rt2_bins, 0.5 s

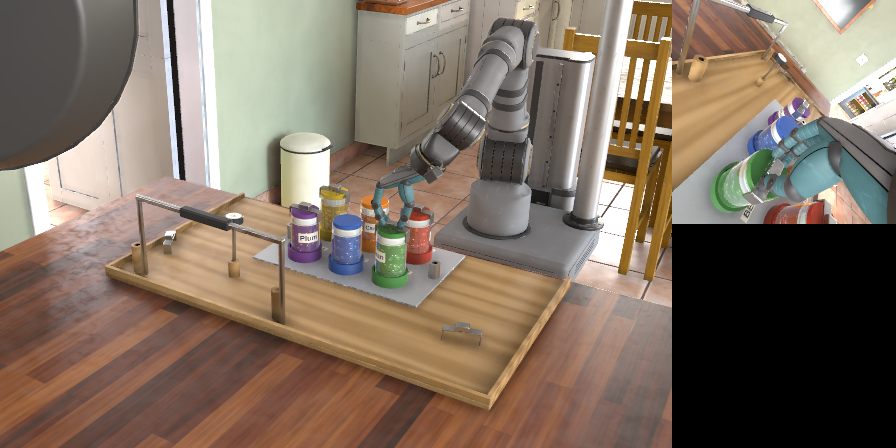R 449 -67 134, 2 1 -100, 0 -100 -1, 18, tips 13 24 104, 20 55 105, 5 55 105. Base. Camera 1581 474 705, -78 -46 -42, -51 86 2

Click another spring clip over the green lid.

0 128 128 122 128 128 128 186 127 115 132 129 135 129 128 134 130 128 128 128
